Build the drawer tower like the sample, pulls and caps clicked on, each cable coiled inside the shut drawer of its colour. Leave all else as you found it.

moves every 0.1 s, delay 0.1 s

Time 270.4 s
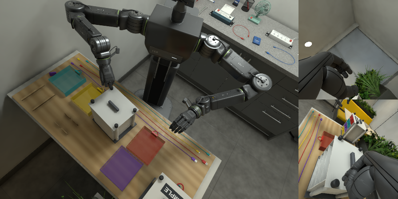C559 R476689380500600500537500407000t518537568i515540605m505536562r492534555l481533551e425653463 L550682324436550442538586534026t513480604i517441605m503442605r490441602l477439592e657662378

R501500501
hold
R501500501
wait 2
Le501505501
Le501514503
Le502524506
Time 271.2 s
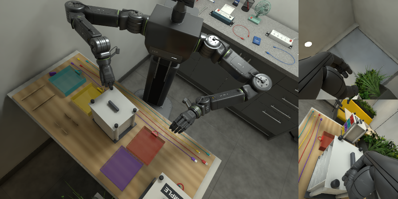C559 R476689380500600500537500407000t518537568i515540605m505536562r492534555l481533551e425653463 L550682324436550443538586534026t513480604i517441605m503442605r490441602l477439592e657662378

Le501528507
Le501530508
Le500531509
Le498532509
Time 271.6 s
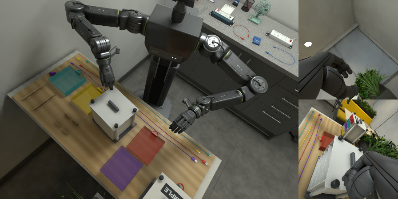C559 R476689380500600500537500407000t518537568i515540605m505536562r492534555l481533551e425653463 L550682324436551443538586534026t513480604i517441605m503442605r490441602l477439592e658671381

Le496533510
Le495533510
Le493533510
Le492533511
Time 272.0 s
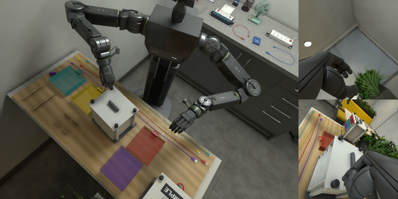C559 R476689380500600500537500407000t518537568i515540605m505536562r492534555l481533551e425653463 L550682324436551443538586534026t513480604i517441605m503442605r490441602l477439592e657682384

Le490533511
Le488532511
Le489527509
hold
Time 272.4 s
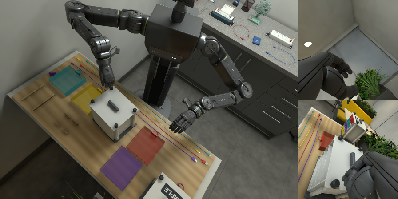C559 R476689380500600500537500407000t518537568i515540605m505536562r492534555l481533551e425653463 L550682324435551443538586534026t513480604i517441605m503442605r490441602l477439592e654693388

hold
hold
hold
R501497501
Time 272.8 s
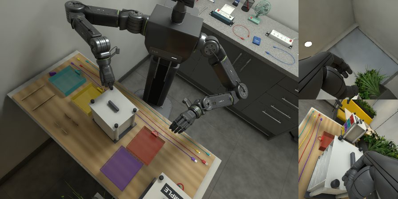C559 R476689380500600500537500407000t518537568i515540605m505536562r492534555l481533551e425653463 L550682324436550443538586534026t513480604i517441605m503442605r490441602l477439592e652697389

R501494501
R501491501
R501491501
R500493501
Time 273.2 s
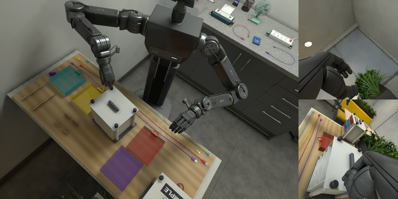C559 R476687380500600500537500407000t518537568i515540605m505536562r492534555l481533551e425653463 L550682324436550443538586534026t513480604i517441605m503442605r490441602l477439592e652697389

R500495501
hold
hold
hold
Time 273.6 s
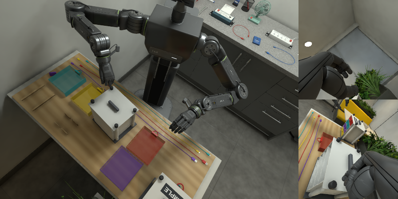C559 R476686380500600500537500407000t518537568i515540605m505536562r492534555l481533551e425652463 L550682324436550443538586534026t513480604i517441605m503442605r490441602l477439592e652697389

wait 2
B499503498
B496513491
B493526481
B490539473
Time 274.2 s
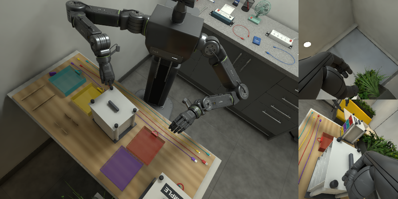C559 R478686383501600500534500406000t518537568i515540605m505536562r492534555l481533551e431652466 L550682324434551444539586532026t513480604i517441605m503442605r490441602l477439592e656697387

B488549466
B486556461
B485558459
B486557460
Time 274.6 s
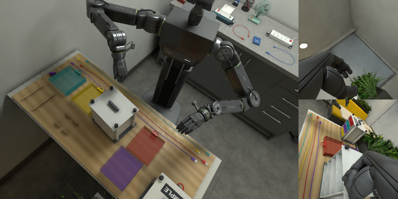C559 R493685389500600500525500403000t518537568i515540605m505536562r492534555l481533551e449652475 L559682323429550451541586529026t513480604i517441605m503442605r490441602l477439592e667697378

B487553463
B488546468
B491535475
B494522484
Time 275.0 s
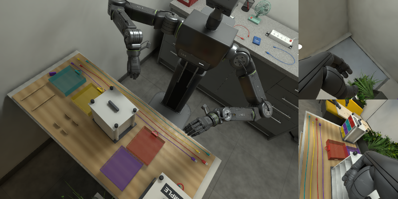C559 R508685394500600500514500401000t518537568i515540605m505536562r492534555l481533551e474652485 L567682322424550459544586524026t513480604i517441605m503442605r490441602l477439592e680697364

B497509493
hold
hold
hold
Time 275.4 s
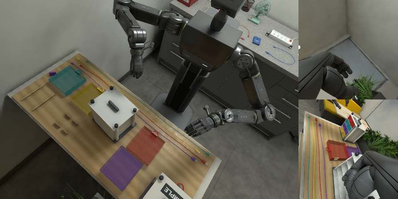C559 R510686395500600500512500401000t518537568i515540605m505536562r492534555l481533551e481653488 L567682322423550461545586523026t513480604i517441605m503442605r490441602l477439592e682697359

hold
hold
hold
hold
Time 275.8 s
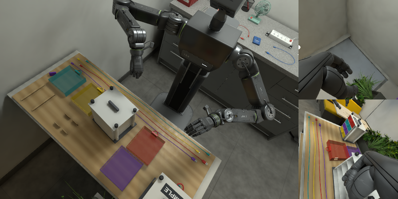C559 R510686395500600500512500401000t518537568i515540605m505536562r492534555l481533551e481652488 L568682322423550460545586523026t513480604i517441605m503442605r490441602l477439592e683697360

hold
hold
hold
hold
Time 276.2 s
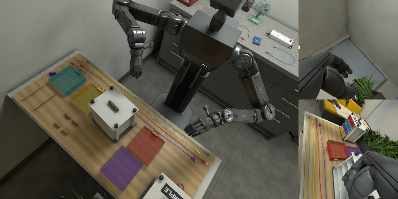C559 R510686395500600500512500401000t518537568i515540605m505536562r492534555l481533551e481652488 L567682322423550460545586523026t513480604i517441605m503442605r490441602l477439592e683697360

Lt500501501i500499501
Lt500507502i499491502m501507495r500505498l500501500
Lt500518502i498481501m501518481r500516488l502512496
Lt500525499i496475498m501519468r501525472l505525483
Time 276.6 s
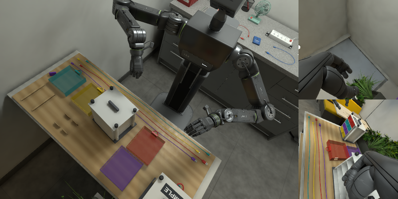C559 R510686395500600500512500401000t518537568i515540605m505536562r492534555l481533551e481652488 L567682322423550460545586523031t512484606i517436607m504446602r490444601l477440592e683697360

Lt500523497i496479496m502512468r502519463l505526468
Lm501505480r501509470l502514467
Ll500504479
Li500499500m500501495l500499489
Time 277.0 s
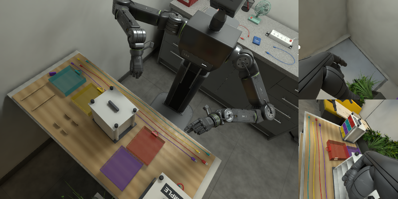C559 R510686395500600500512500401000t518537568i515540605m505536562r492534555l481533551e481652488 L567682322423550460545586523059t512509604i513412604m505463567r491467562l482468558e683697360

Lm500500496r500500498
Lr500500498
Rt500500502i499502501
Rt499498514i498514503 Lr500500498
Rt497484532i497531503
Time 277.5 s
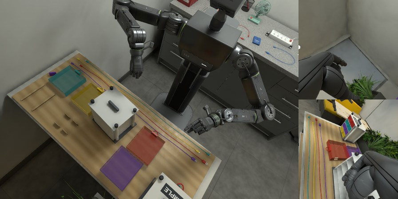C559 R510686395500600500512500401000t518537568i515541605m505536562r492534555l481533551e481652488 L567682322423550460545586523061t512511603i513411604m505464563r491467558l482467551e683697360

Rt496464534i499541500l501500499
Rt496456520i500536496 Lr500500499
Rt498468505
Rt499484498
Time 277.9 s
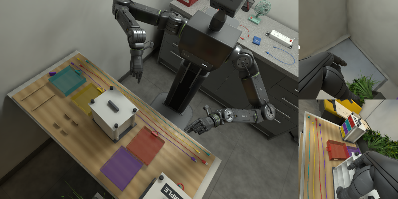C559 R510686395500600500512500401038t514507605i513580606m505536562r492534555l482533550e481652488 L567682322423550460545586523061t512511603i513411604m505464563r491467556l482467551e683697360

Rt499493499i500503499
hold
Rt500498500
Rt500502500i500499500
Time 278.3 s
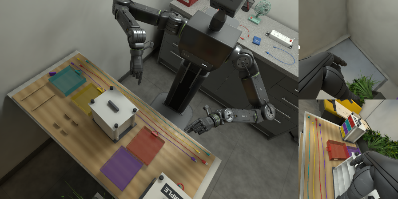C559 R510686395500600500512500401060t512489603i513589604m505536562r492534555l482533550e481652488 L567682322423550460545586523061t512511603i513411604m505464563r491467556l482467551e683697360

R498501503500501500500t501509500i500494502 L503502500501499499500t501494501i500506501
R492504506500502500500t500513496i500490498 L507507498502498496500t501491500i500510498
R482509513500504500500t500512494i500485490 L515517494504496491500t500489495i500511494
R470514521500507500500i500488488 L523527490507493486500t500487488i500512487
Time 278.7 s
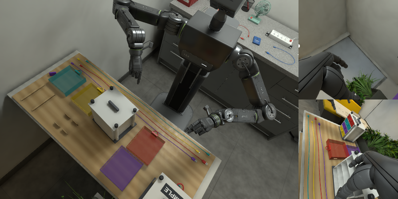C559 R507687397500600500510500401039t512505603i513576602m505536562r492534555l482533550e482653491 L569685321426555460548584526046t513501603i513422602m505464563r491467556l482467551e685695360

R459520529500510500500i500491489 L531538486511491481500t500489488i500511489
R450524535500512500500i501490495 L537546483514489477500t500489491i500510493
R445528538500513501500t498495490i501490498 L541551480517488475500t501489496i501510498
R443529539500513501500t499499488i500495499 L543554479518487475500t501490499i501505500
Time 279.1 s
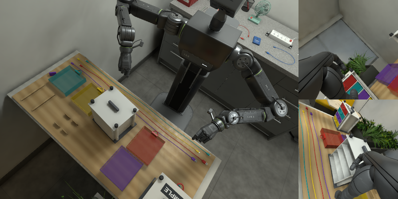C559 R490695407500600500497500400031t513506599i514563592m505536562r492534555l482533550e487657505 L582701315448577463562564545025t513487591i513436592m505464563r491467556l482467551e693684359

R442529539500513501500t500508492i500496500 L543555478519487476500t501496499i501505500
R442528539500514500500t501511495 L543555478520487476500t500499500
R442528540501514500500t501510497e514503519 L542554477521487477500
R442528540501514501500i500499500e511503514 L541552478521487478500t500499500i500501500
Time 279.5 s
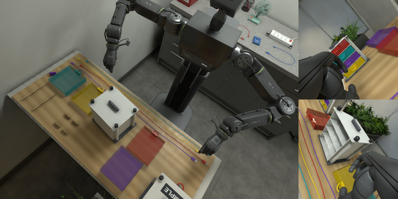C559 R472704419501600499482500402021t513514592i514559592m505536562r492534555l482533550e492657513 L596718308474593475567536564018t514482591i514440592m505464563r491467556l482467551e694679359

R442529540501514501500t500498499i501497499m500500499e508503509 L536546481519489481500t500500499i500502499l501500499
R442529539500514501500i500499500m500501500e504501504 L530538485516491485500t500495498i501507498m500500498r500499498l501500498
R442529539500513501500t500502500e501502499 L521526490511494490500t500499500i500502500m500500499r500499499l501500500
R442528539500513501500t500503500m500500501 L512515494507496494500t500494499i500504499m500500498r500499498l500500499
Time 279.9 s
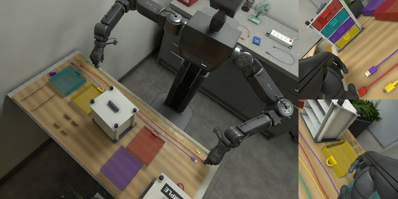C559 R451715433501600500466500406019t513515590i514558591m505537562r492534555l482533550e495658518 L609735302496600496563505578013t514480590i515445590m505464562r491466555l482467549e692680357

R442528538500514501500t501504500i500501500 L506506498t500501501i499496501m500500501r500500501l500500501
R443528538500514501500t500501499i500499499 L503502500
R446529536500513501500t500501500i500501500
R451531532500512501500
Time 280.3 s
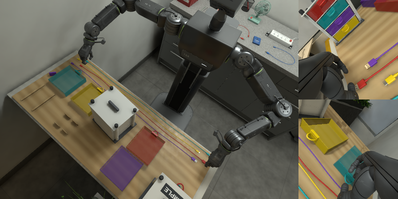C559 R430725446500600499451500413015t514519590i514558591m505537563r492534555l482533550e493659515 L611737301500600500561500579014t514479590i514442591m505464562r491466555l482467550e690680356

R460529526501510501500i500501500
R471525518501507501500
R483518510500504501500
R492510504
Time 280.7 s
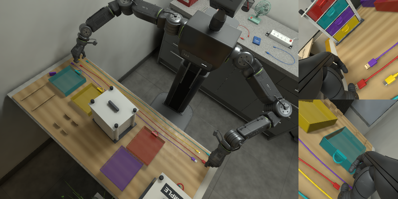C559 R416735455500600500442500419015t514520590i514559591m505537563r492534555l482533550e488661507 L611737301500600500561500579015t514480590i514441591m505464562r491466556l482467550e690680356

hold
hold
hold
hold
hold
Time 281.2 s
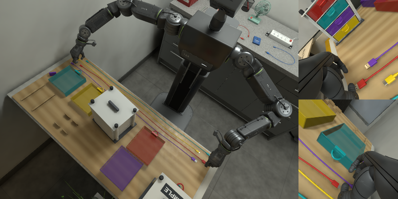C559 R415737456500600500441500419015t514520590i514559591m505537563r492534555l482533550e487661505 L611737302500600500561500579015t514480590i514441591m505464562r491466556l482467550e690680356

hold
R502498500
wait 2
R501499500
hold
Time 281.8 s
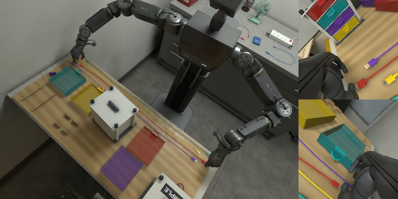C559 R415737455500600500441500419015t514520590i514559591m505537563r492534555l482533550e487661505 L611737302500600500561500579015t514480590i514441591m505464562r491466556l482467550e690680356

hold
R501502501t500502500i500498500 L501503500
R501506501m500500499 L501506501500501500500
R500512501 L500513501500502500500
R500517502t500501500i500498500 L500517501500503500500
